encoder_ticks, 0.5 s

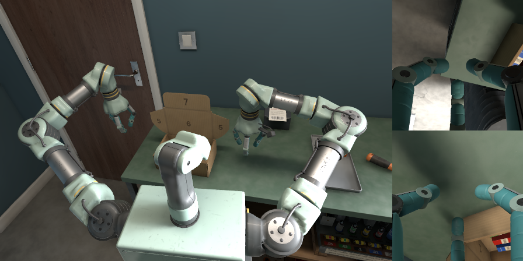R joints 112 37 -84 114 -112 122 104, 425 -149 944, 8 1 -100, -38 92 -2, 51, tips 0 -34 147, 29 17 146, -29 17 147. L joints 127 56 -101 95 -115 130 -54, 464 345 994, 7 -4 -100, 67 -74 8, 26, tips 0 21 146, 18 -11 147, -18 -10 147. Torso joints 174. Base. Camera -300 -118 1580, 78 17 -61, 15 -99 -9
3326,2473,1094,3340,768,3440,3229,51,0,-34,147,29,17,146,-29,17,147,3497,2683,899,3124,739,3524,1428,26,0,21,146,18,-11,147,-18,-10,147,174,0,0,2048

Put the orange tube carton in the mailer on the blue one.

3384,2635,962,3239,757,3437,2726,51,0,-34,147,29,17,146,-29,17,146,3497,2683,899,3124,738,3524,1428,26,0,21,146,18,-10,147,-18,-10,147,174,0,0,2048
